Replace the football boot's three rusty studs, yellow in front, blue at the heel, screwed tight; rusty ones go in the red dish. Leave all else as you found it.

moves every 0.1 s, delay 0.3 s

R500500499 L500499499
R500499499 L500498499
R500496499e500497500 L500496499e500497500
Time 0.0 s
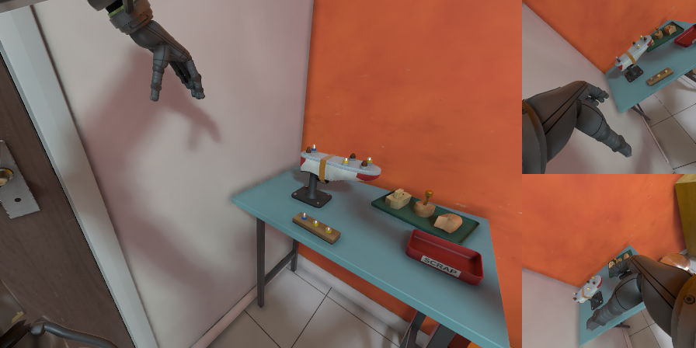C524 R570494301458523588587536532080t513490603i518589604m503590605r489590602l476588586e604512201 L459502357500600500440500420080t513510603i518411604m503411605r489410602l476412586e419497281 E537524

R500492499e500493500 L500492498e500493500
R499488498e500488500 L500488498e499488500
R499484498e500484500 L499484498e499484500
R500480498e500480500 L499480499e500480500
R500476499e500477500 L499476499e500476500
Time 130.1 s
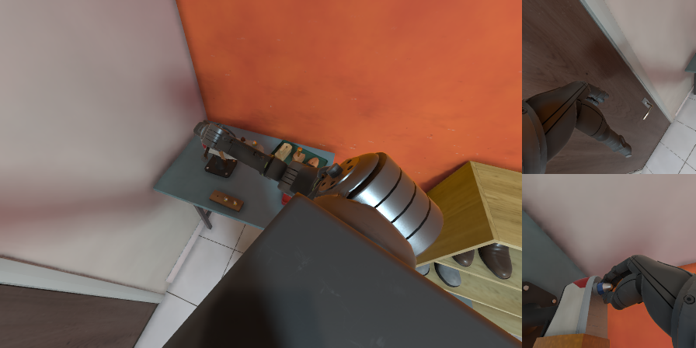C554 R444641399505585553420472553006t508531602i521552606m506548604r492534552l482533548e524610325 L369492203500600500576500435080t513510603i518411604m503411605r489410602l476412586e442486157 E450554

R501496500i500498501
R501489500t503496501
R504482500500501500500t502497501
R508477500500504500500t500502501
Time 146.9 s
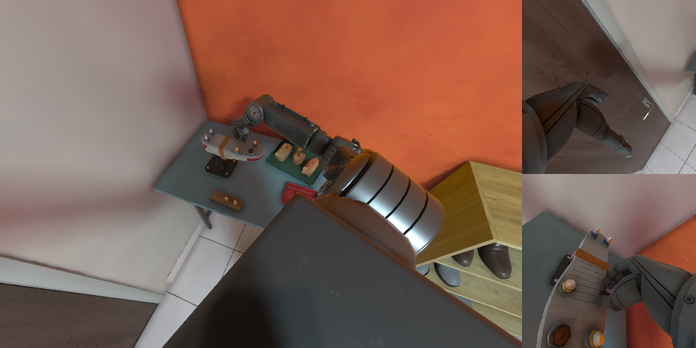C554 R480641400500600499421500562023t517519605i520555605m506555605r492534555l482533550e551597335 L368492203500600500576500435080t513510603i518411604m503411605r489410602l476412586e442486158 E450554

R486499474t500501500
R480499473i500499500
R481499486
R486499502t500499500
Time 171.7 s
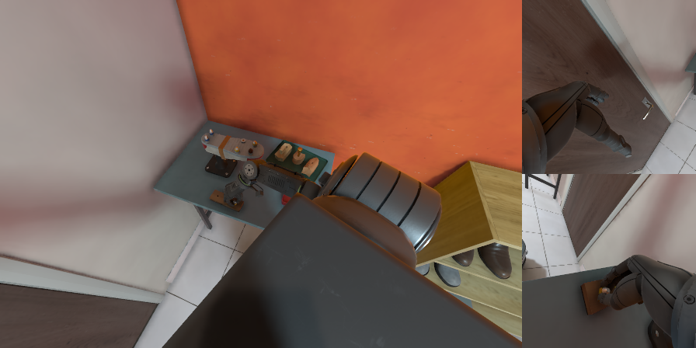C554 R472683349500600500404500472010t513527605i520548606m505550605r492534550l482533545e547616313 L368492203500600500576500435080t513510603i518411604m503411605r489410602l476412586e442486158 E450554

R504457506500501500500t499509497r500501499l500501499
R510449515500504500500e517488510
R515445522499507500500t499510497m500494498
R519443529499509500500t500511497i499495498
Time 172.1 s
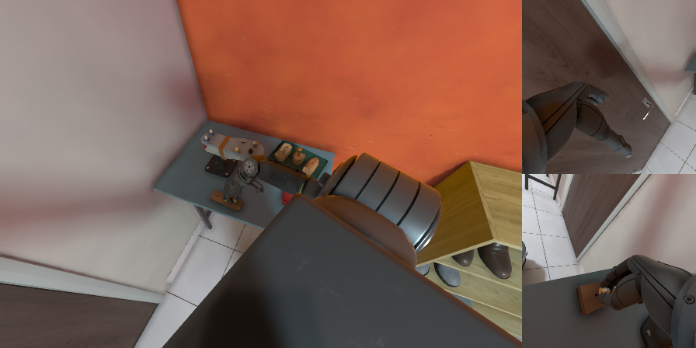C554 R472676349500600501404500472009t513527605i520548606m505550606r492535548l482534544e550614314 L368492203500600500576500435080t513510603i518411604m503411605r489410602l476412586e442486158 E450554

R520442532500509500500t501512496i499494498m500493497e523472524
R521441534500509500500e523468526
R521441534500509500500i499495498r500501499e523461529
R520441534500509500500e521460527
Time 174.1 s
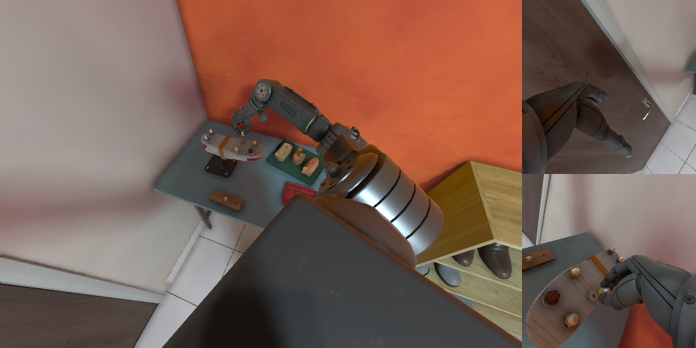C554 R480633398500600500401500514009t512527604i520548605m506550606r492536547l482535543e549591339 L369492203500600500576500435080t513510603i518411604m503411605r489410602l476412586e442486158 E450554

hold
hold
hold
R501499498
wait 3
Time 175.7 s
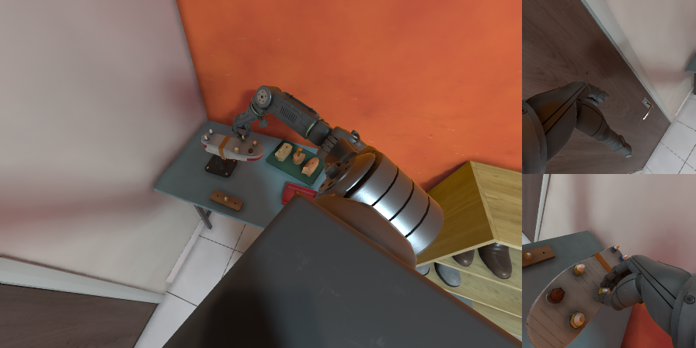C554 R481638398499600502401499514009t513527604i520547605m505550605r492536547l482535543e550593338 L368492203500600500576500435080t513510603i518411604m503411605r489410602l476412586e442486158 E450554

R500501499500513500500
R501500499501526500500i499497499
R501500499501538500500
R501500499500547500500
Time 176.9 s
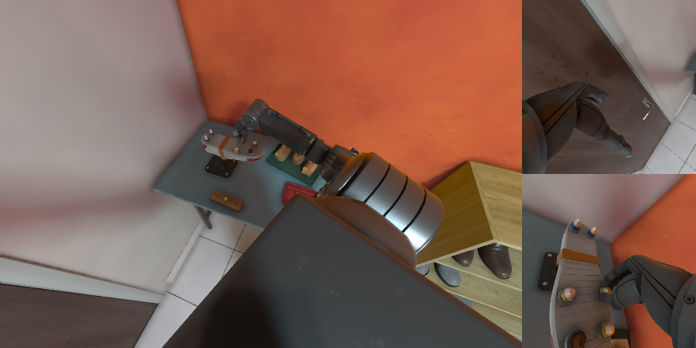C554 R480640398501600502451499587009t513528604i520548605m505551605r492536547l482535543e550602330 L368492203500600500576500435080t513510603i518411604m503411605r489410602l476412586e442486158 E450554

hold
hold
R501496499500500500500t500508498m499493497
Rt500503499i500499499m500498499
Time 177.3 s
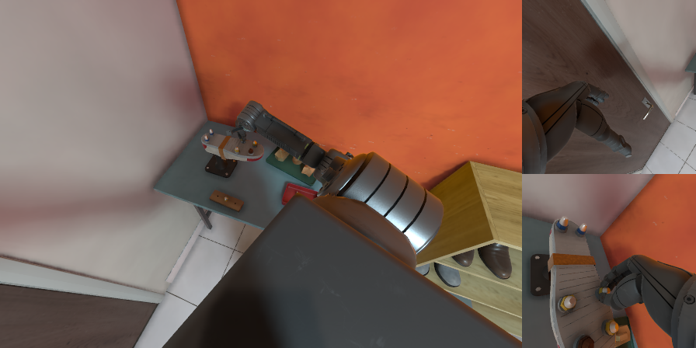C554 R481640398502600502463499593009t513528604i520548605m505551605r492536547l482535543e549603329 L369492203500600500576500435080t513510603i518411604m503411605r489410602l476412586e442486157 E450554

Rt500499500i500501500m500501500
R501498498t500499500i500502500
Rt500497500i500503500m500503500
Rt500496500i500503500m500503500
Rt500494500i500507500m500506500r500499501l500500501
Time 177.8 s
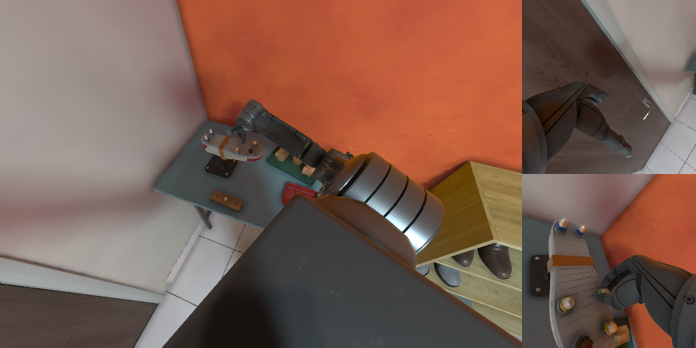C554 R481639398502600502463499593008t513528604i520548605m505551605r492536547l482535543e549603329 L369492203500600500576500435080t513510603i518411604m503411605r489410602l476412586e442486158 E450554

Rt500496500i500507500r500500503l500499503
Rr500499504l500499502
Rr500497504l501498504
R501499499500499500500r500498505l500500503
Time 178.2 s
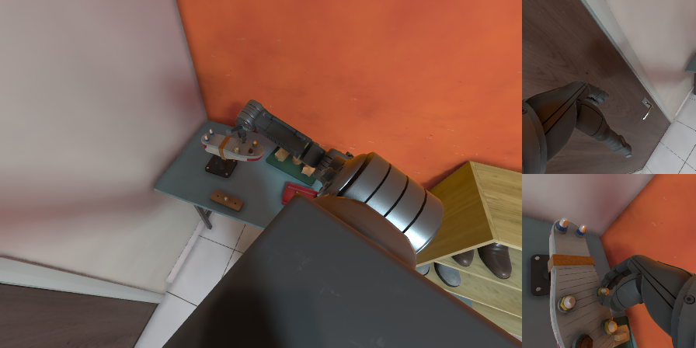C554 R480639398502600502463499593016t513524604i520552605m505555606r492536547l482535543e548603329 L368492203500600500576500435080t513510603i518411604m503411605r489410602l476412586e442486158 E450554

R501499500500494500500t500499501m500499500r499500503
R500500500500490500500r500501503l500500502
R492502496499490501500r500500502
R485504491498494502500t500502500i500498500m500498499l501499502
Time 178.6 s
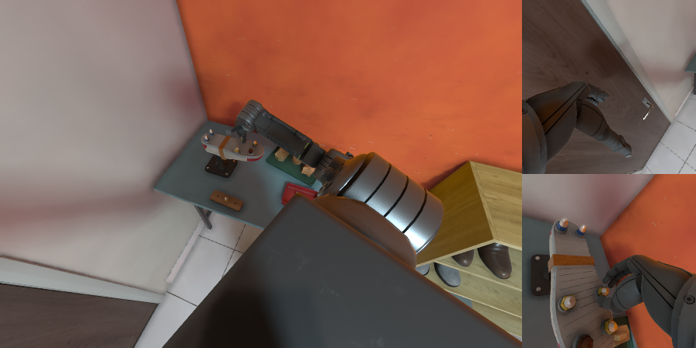C554 R480639398502600502463499593023t513522604i520557605m505558606r492534552l482533547e548603329 L368492203500600500576500435080t513510603i518411604m503411605r489410602l476412586e442486158 E450554

R485503488t500506499i500499500m500497499
R494502489t501516495i499494498m500492497r500500498l501500499
R508500496t500503499i500499500m500499500r499500500l501500500
R521499505t500497501l500500501
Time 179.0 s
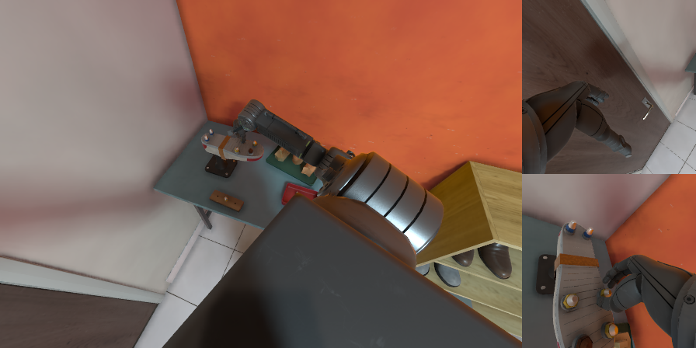C554 R478639397501600501454499589023t513521605i520557605m505557606r492534555l482533549e548602330 L368492203500600500576500435080t513510603i518411604m503411605r489410602l476412586e442486158 E450554

R528499512r500500501l500500501
R530499516m500501500
R518500516m499497499
R501500514t500499500
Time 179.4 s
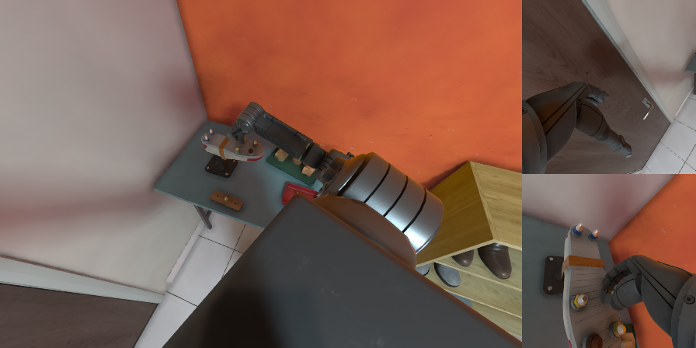C554 R479640395500600500453500589014t513528603i520555605m506555605r491534555l482533550e550603329 L368492203500600500576500435080t513510603i518411604m503411605r489410602l476412586e442486158 E450554

R480499504i500498500m500499500
R467499492
R472499480
R486499476
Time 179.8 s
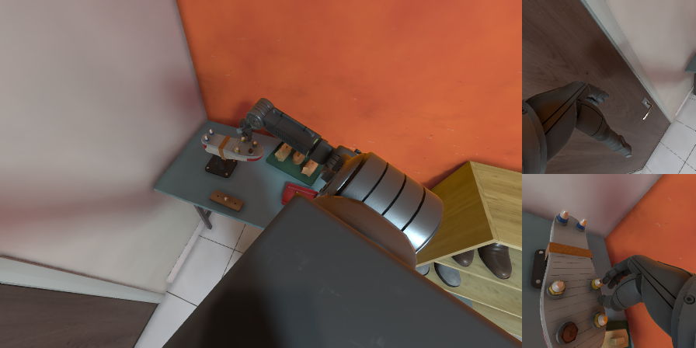C554 R485640400500600500453500589019t513524605i520556605m505556605r492534555l482533550e552601330 L369492203500600500576500435080t513510603i518411604m503411605r489410602l476412586e442486158 E450554

R506499486
R521499499
R529499510
R529499515
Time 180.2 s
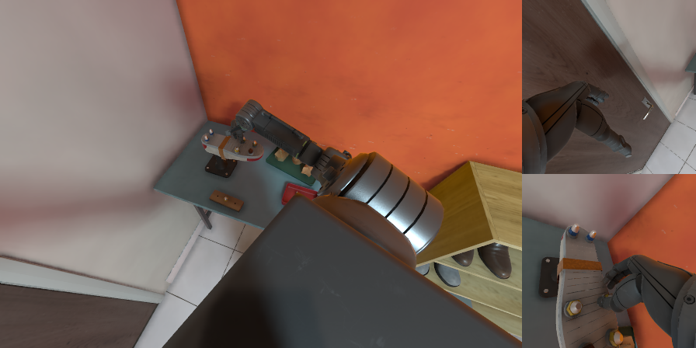C554 R477640396500600500454500589020t512522605i520555605m505555605r492534555l482533550e547603330 L368492203500600500576500435080t513510603i518411604m503411605r489410602l476412586e442486158 E450554

R517500516
R500500515
R480499504
R468499491
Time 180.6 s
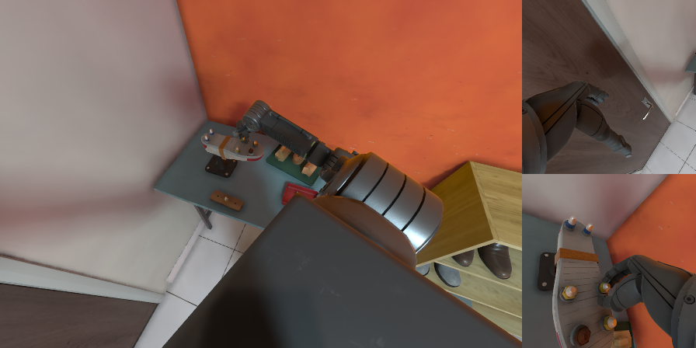C554 R483640398500600500453500589021t512523605i521558606m506556605r492534555l482533550e553602329 L369492203500600500576500435080t513510603i518411604m503411605r489410602l476412586e442486158 E450554

R473499480
R486499476
R505499486
R520499499
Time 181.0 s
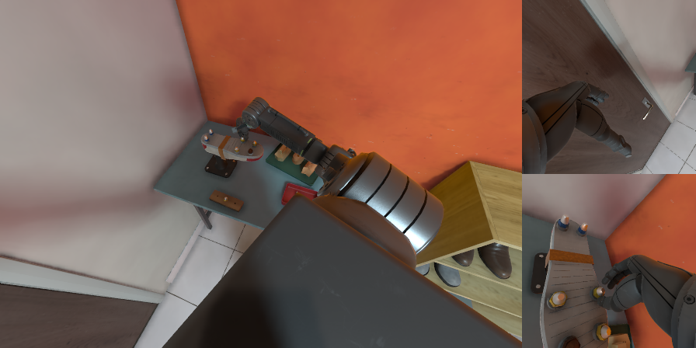C554 R480640400500600500454500589022t510521605i520555605m506555605r492534555l482533550e548602331 L368492203500600500576500435080t513510603i518411604m503411605r489410602l476412586e441486158 E450554

R529499510
R530499515
R518500516
R500500515
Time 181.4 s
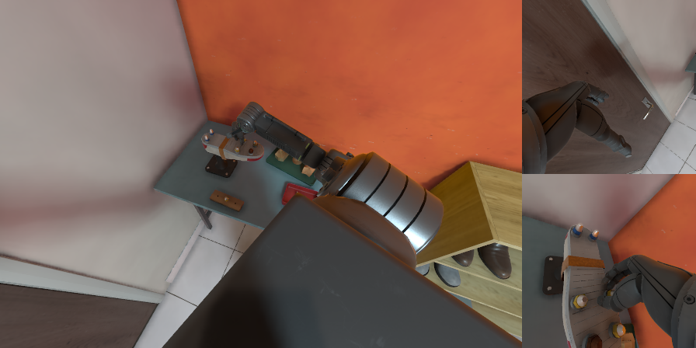C554 R479640395500600500454500589020t512523605i520555605m506556605r492534555l482533550e550603329 L368492203500600500576500435080t513510603i518411604m503411605r489410602l476412586e442486158 E450554

R480499504
R467499492
R473499480
R486499476
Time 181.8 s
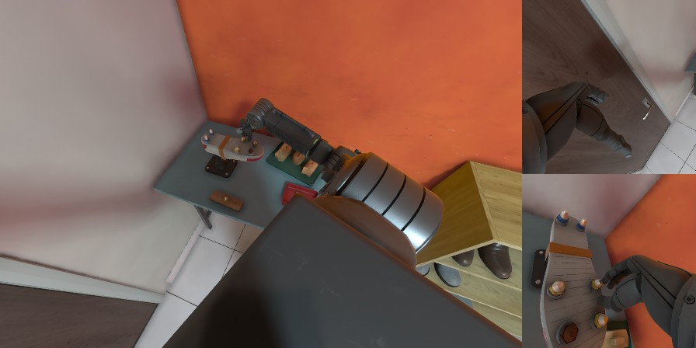C554 R485640400500600500454500589020t512523605i520556605m506555605r492534555l482533550e552601330 L368492203500600500576500435080t513510603i518411604m503411605r489410602l476412586e442486158 E450554

R506499486
R520499499
R529499510
R529499515
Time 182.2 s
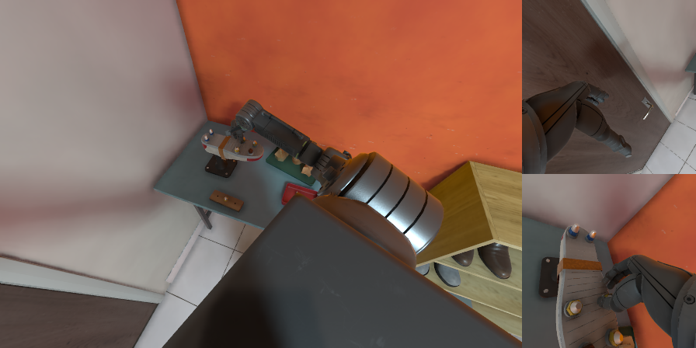C554 R477640396500600500454500589020t512522605i520555605m506555605r492534555l482533550e547603330 L368492203500600500576500435080t513510603i518411604m503411605r489410602l476412586e442486158 E450554

R517500516
R500500514
R480499504
R468499492
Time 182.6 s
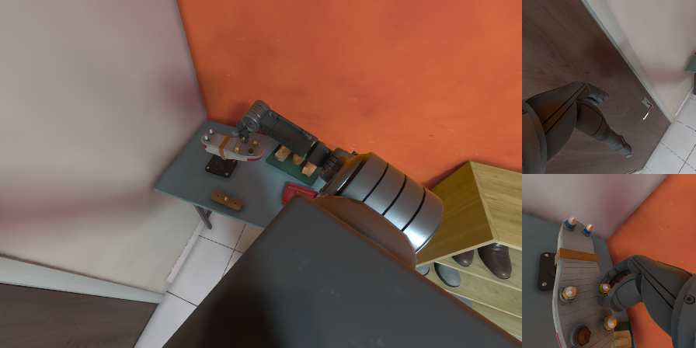C554 R483640398500600500453500589021t512523605i521558606m506556605r492534555l482533550e553602329 L369492203500600500576500435080t513510603i518411604m503411605r489410602l476412586e442486158 E450554

R473499480
R486499477
R506499486
R520499499
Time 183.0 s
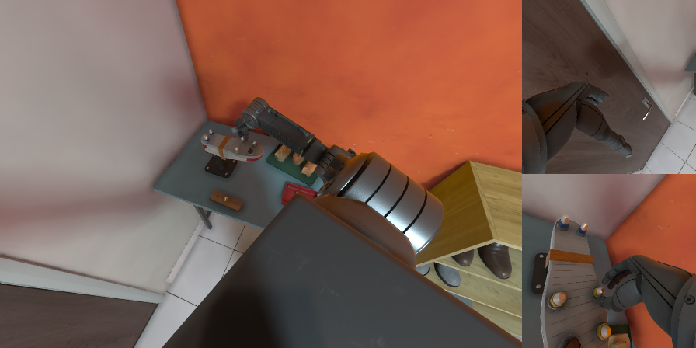C554 R480640400500600500454500589022t510521605i520555605m506555605r492534555l482533550e548602331 L368492203500600500576500435080t513510603i518411604m503411605r489410602l476412586e441486158 E450554

R529499510
R529500515
R517500516
R500500514
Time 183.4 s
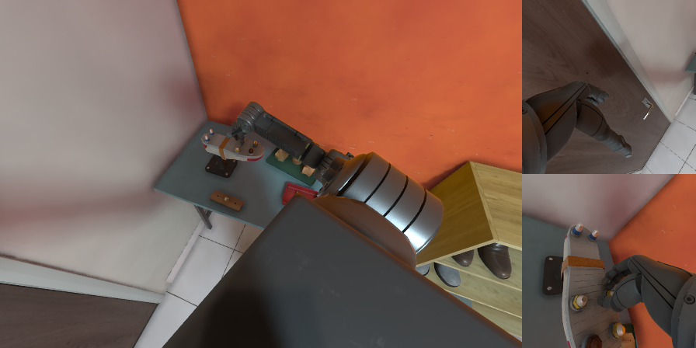C554 R479640395500600500454500589020t512523605i520555605m506556605r492534555l482533550e550603329 L368492203500600500576500435080t513510603i518411604m503411605r489410602l476412586e442486158 E450554

R480499504
R468499492
R473499480
R486499477
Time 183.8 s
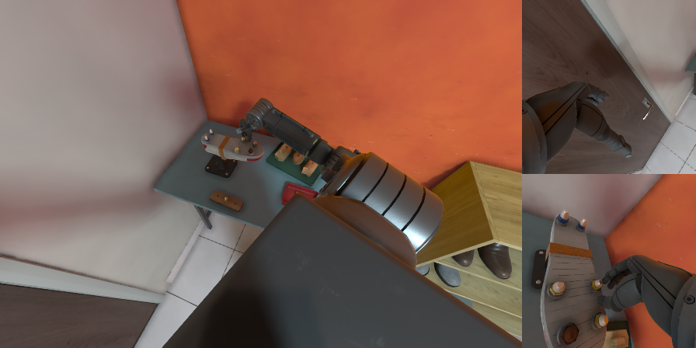C554 R484640400500600500454500589020t512523605i520556605m506555605r492534555l482533550e552601330 L368492203500600500576500435080t513510603i518411604m503411605r489410602l476412586e442486158 E450554

R505499486
R520499499
R529499510e521490502
R529499514
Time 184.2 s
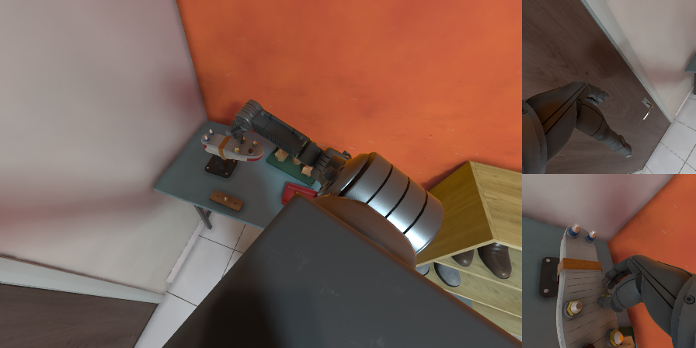C554 R476640396500600500454500589020t512522605i520555605m506555605r492534555l482533550e547603330 L368492203500600500576500435080t513510603i518411604m503411605r489410602l476412586e442486158 E450554

R518500516
R501499514
R480499504
R468499492
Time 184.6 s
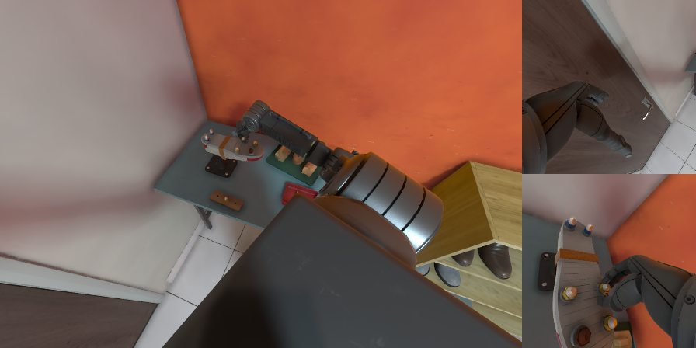C554 R483640398500600500453500589021t512523605i521558606m506556605r492534555l482533550e553601330 L368492203500600500576500435080t513510603i518411604m503411605r489410602l476412586e442486158 E450554

R472499481
R486499477
R505499486
R520500498
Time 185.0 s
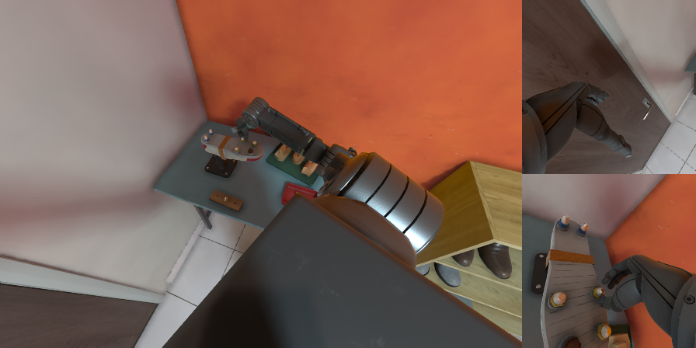C554 R480640400500600500454500589022t510521605i520555605m506555605r492534555l482533550e548601331 L368492203500600500576500435080t513510603i518411604m503411605r489410602l476412586e441486158 E450554

R529499510
R530499514
R523500513
R513499510
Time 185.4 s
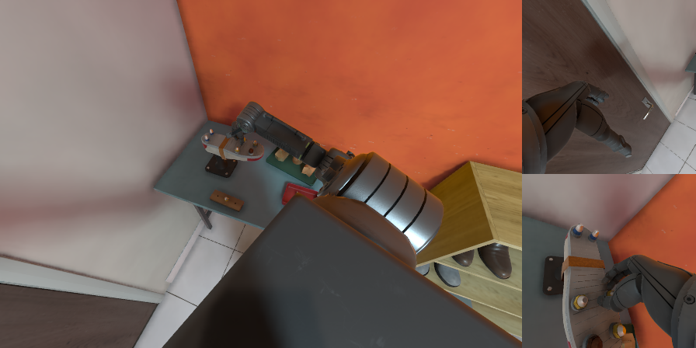C554 R479640395500600500454500589019t512523605i520555605m506556605r492534555l482533550e550602330 L368492203500600500576500435080t513510603i518411604m503411605r489410602l476412586e442486158 E450554

R505500505i499497499
hold
hold
Ri500501500
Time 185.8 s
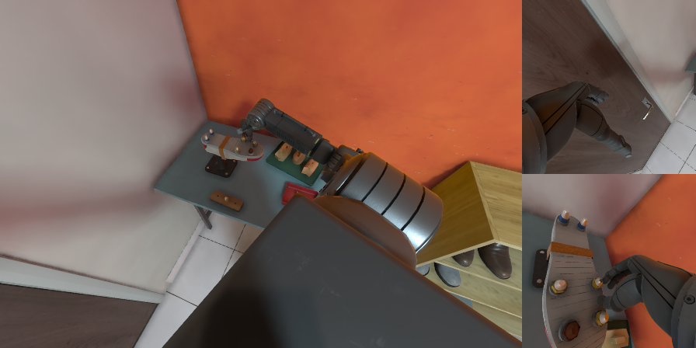C554 R486640399500600500454500589020t512523605i520556605m506555605r492534555l482533550e554600330 L368492203500600500576500435080t513510603i518411604m503411605r489410602l476412586e442486158 E450554

hold
hold
R500500501t500498500i500502500m500502500
R498500501
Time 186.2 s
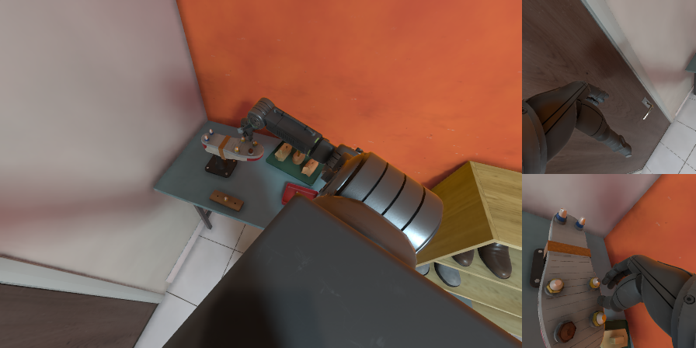C554 R486640400500600500454500589019t512523605i520555605m506555605r492534555l482533550e554600330 L368492203500600500576500435080t513510603i518411604m503411605r489410602l476412586e442486158 E450554

R494500500
R491500497
R488500494
R487499492500497500500
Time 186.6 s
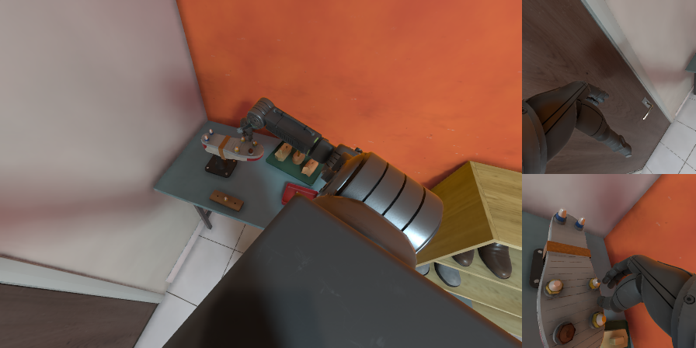C554 R485640401500600500454500589022t512522605i520557605m506557605r492534555l482533550e553600330 L368492203500600500576500435080t513510603i518411604m503411605r489410602l476412586e442486158 E450554

R490499493500480500500
R495499496500461500500
R499500498500446500500
R501498500501443501500
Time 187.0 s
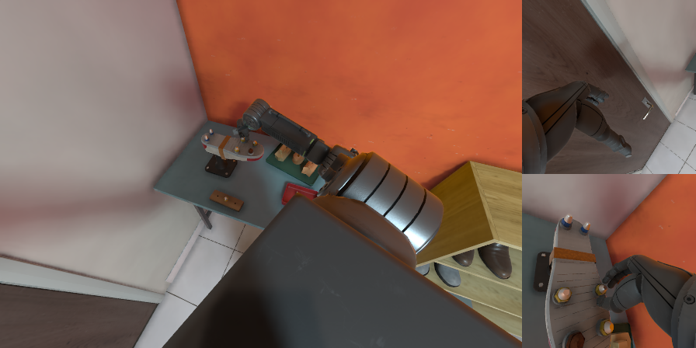C554 R481640399500600500452500588023t512521605i520557605m506557605r492534555l482533550e551601330 L368492203500600500576500435080t513510603i518411604m503411605r489410602l476412586e442486158 E450554

R502497500508458501500
R502496499516477502500
R502497497521493503500
R502498496523500503500
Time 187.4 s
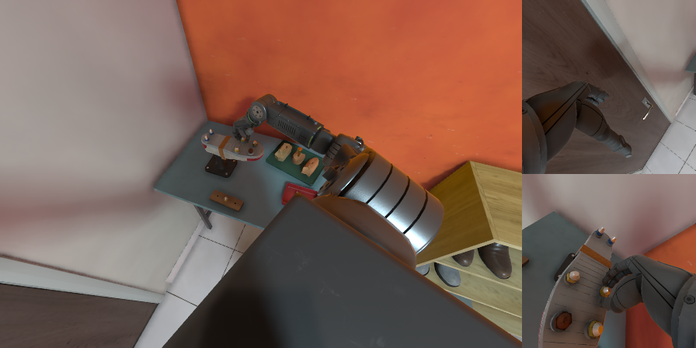C554 R480641398501600500413501550023t512521605i520557605m506557605r492534555l482533550e553595335 L368492203500600500576500435080t513510603i518411604m503411605r489410602l476412586e442486158 E450554

R502499495524502504500
R501501496524503504500
R501503496525503504500
R501503497523503503500
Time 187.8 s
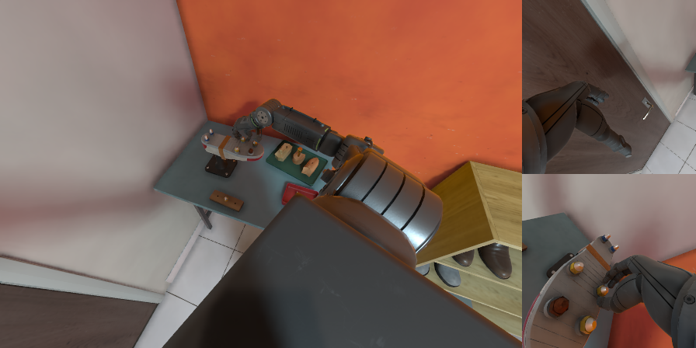C554 R481640399498597523408489538023t512521605i520557605m506557605r492534555l482533550e559594333 L369492203500600500576500435080t513510603i518411604m503411605r489410602l476412586e442486158 E450554

R501502497517502502500
hold
hold
hold
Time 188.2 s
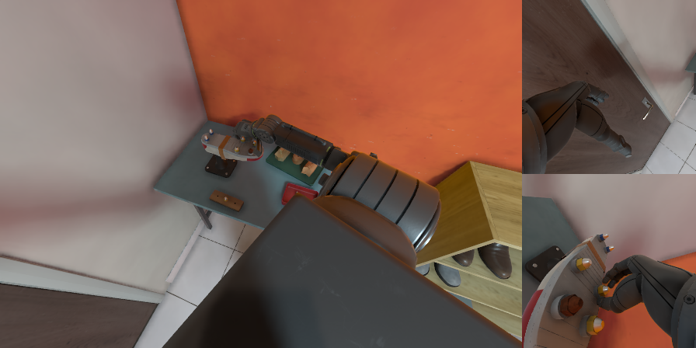C554 R481640399495588548410475536023t512521605i520557605m506557605r492534555l482533550e562600325 L368492203500600500576500435080t513510603i518411604m503411605r489410602l476412586e442486158 E450554

hold
Rt500504500i500499500m500497500
Rt500506500i500496500m500495500
hold
Rt500503500i500496500m500495500
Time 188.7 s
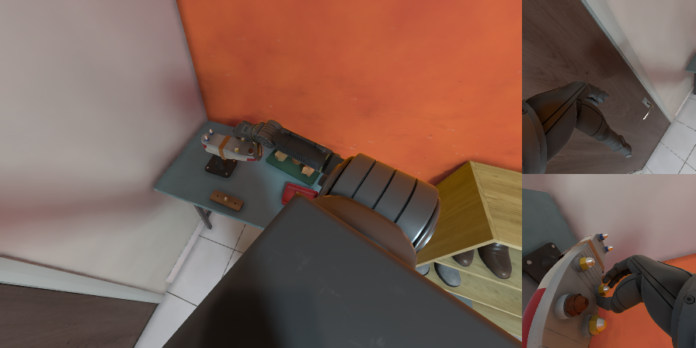C554 R481641398495585552411473535023t512521605i520557605m506557605r492534555l482533550e562603322 L368492203500600500576500435080t513510603i518411604m503411605r489410602l476412586e442486158 E450554

Rt500499500i500496500m500495500
Ri500496500m500495500
Ri500496500m500495500
Ri500501500m500495500
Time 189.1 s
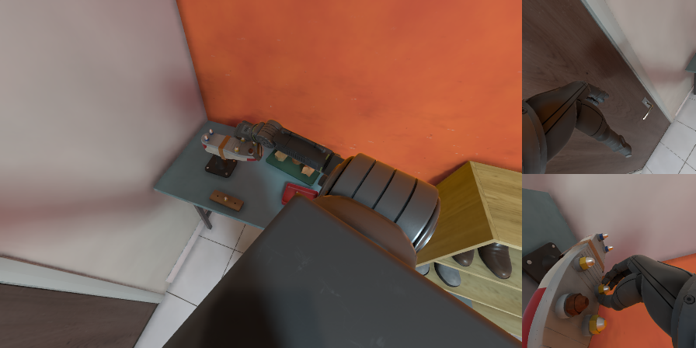C554 R481641398495585552411473535015t512525605i520553605m506552605r492534555l482533550e562603322 L368492203500600500576500435080t513510603i518411604m503411605r489410602l476412586e442486158 E450554

Rt501500500m500494500
Rt502512497i499495499m499496498
Rt504530487i497485494m498487491r500500498l500500498
Rt507543473i496477489m498480485
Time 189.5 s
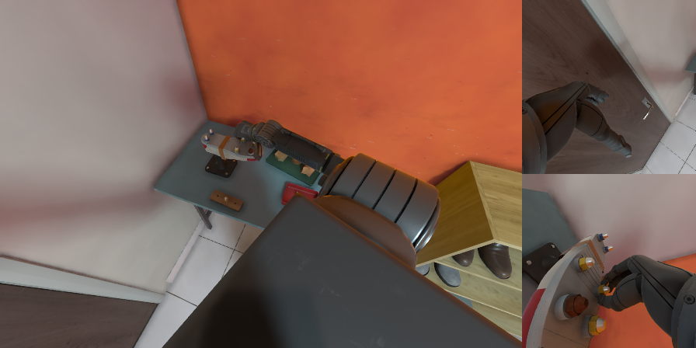C554 R481641399495585552410473535012t512524605i520551605m506547606r492534555l482533550e562603322 L368492203500600500576500435080t513510603i518411604m503411605r489410602l476412586e442486158 E450554

R500500499500501500500t507540474i496477488r500500497
R499501498500508500500t507542470i496476487m496481487l501500498
R499500498500515500500t508541471i495475486m498484489r500500498
R498499498500522500500t508539473i495474486r500500498l501501498
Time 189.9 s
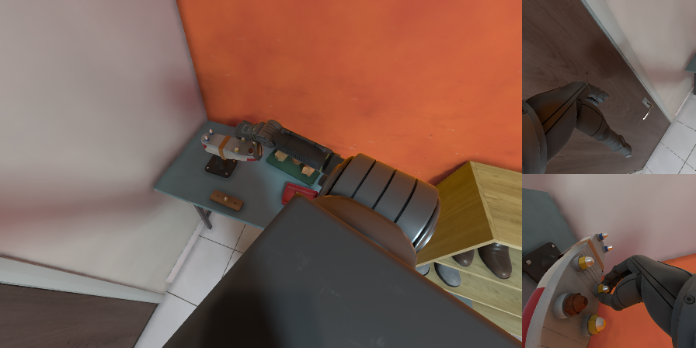C554 R481640399495585552411473535006t513528604i519550605m507544604r492534554l482533549e562603322 L368492203500600500576500435080t513510603i518411604m503411605r489410602l476412586e442486158 E450554

R497499499500525500500t508540472i494471485m499491494r500500498l500500498
R497499499501526500500
R497499499501526500500i493471484m499491494r500500498l500500498
R497499499501526500500
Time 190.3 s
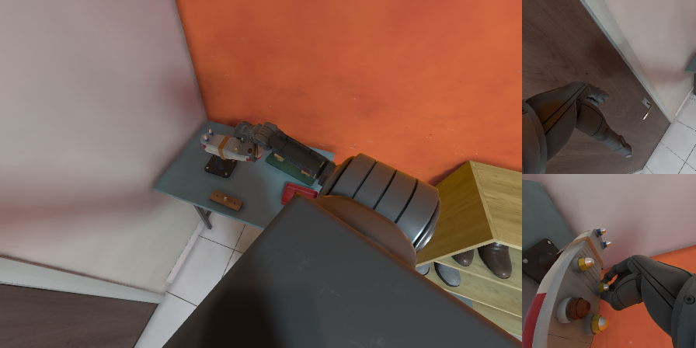C554 R481641398501585552416473546000t512531603i521551605m504533598r492534552l483533547e557609317 L368492203500600500576500435080t513510603i518411604m503411605r489410602l476412586e441486158 E450554

R497499499500526500500
R497499499500526500500t508541471i492471484m499491493r500501498l500501499
R497499500500526500500
R497499500500526500500
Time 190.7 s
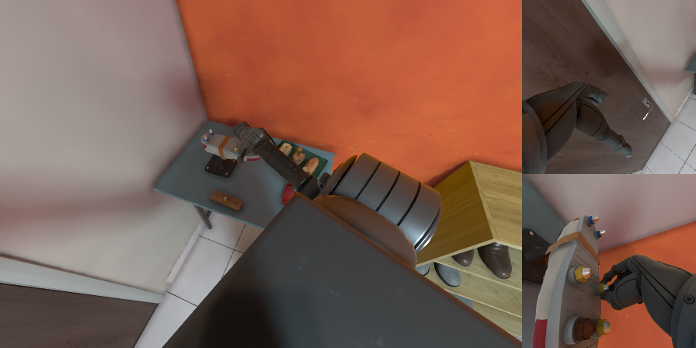C554 R481641399516585550432472568000t512531603i522550605m504532598r492534549l482533545e544618310 L368492203500600500576500435080t513510603i518411604m503411605r489410602l476412586e441486158 E450554

R497499500500526499500
R497499500500526499500
R497499500500525500500t510541471r499501499l500501499
R497499500500518500500
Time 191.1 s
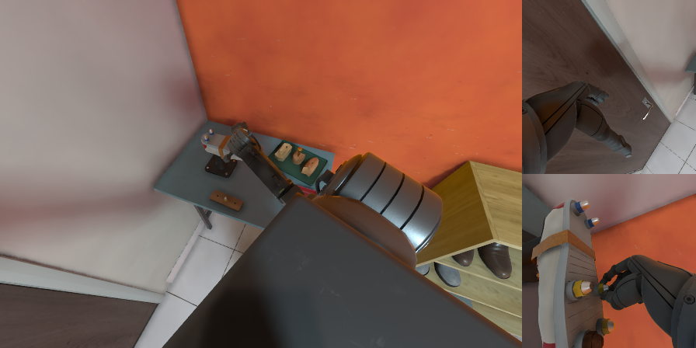C554 R481641398529585544454472584000t511531603i522550605m504531598r492535548l482534544e530621306 L368492203500600500576500435080t513510603i518411604m503411605r489410602l476412586e441486158 E450554

R497499499500511500500
Rt508541470i492474486r500501500
R495498498
Rt508542469i492472485m499490493
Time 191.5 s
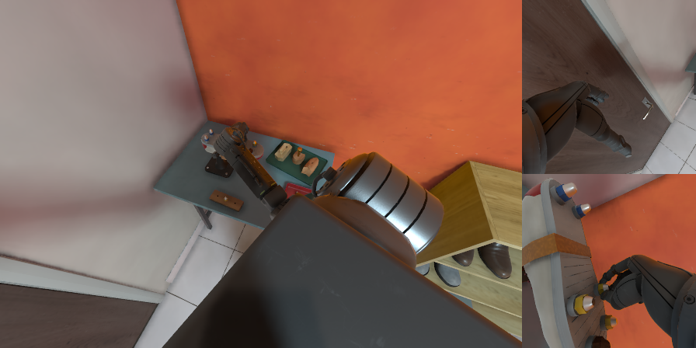C554 R482641399540585535477473593000t512532603i522550606m504531598r491535547l482535543e519621305 L368492203500600500576500435080t513510603i518411604m503411605r489410602l476412586e441486158 E450554

hold
hold
hold
Rt506535479i493477490m499492494
